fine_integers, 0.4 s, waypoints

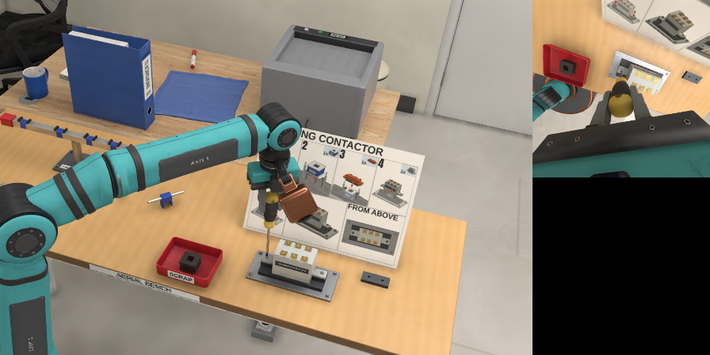R 546 -358 214, 0 0 -100, 64 -77 0, 31. Camera -531 -771 1230, 72 29 -63, 41 -91 6
54600,-35770,21427,-29535,-10686,14,3094

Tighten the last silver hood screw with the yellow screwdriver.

54461,-35723,21515,-19782,-24442,23,2165
